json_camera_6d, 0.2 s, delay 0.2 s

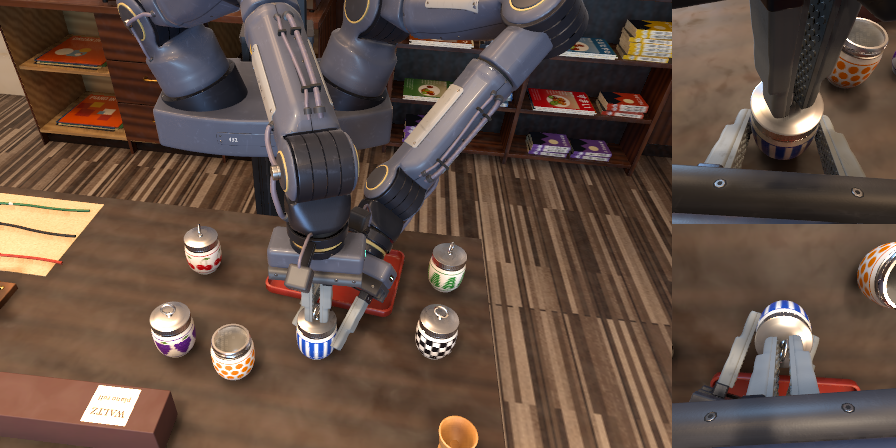R -25 113 671, -3 78 63, -99 -8 6, 8. L -22 144 703, -48 86 -19, -83 -37 42, 54. Camera 1371, 3 -77 -63
{"right": {"position": [-0.025, 0.113, 0.671], "rotation": [-0.098, 0.626, -0.773, -0.995, -0.083, 0.059], "gripper": 0.008}, "left": {"position": [-0.022, 0.144, 0.703], "rotation": [-0.288, -0.357, -0.889, -0.828, -0.373, 0.418], "gripper": 0.054}}

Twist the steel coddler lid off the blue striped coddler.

{"right": {"position": [-0.026, 0.122, 0.680], "rotation": [0.783, 0.418, -0.460, -0.621, 0.487, -0.614], "gripper": 0.000}, "left": {"position": [-0.023, 0.146, 0.703], "rotation": [-0.304, -0.359, -0.882, -0.814, -0.382, 0.437], "gripper": 0.044}}
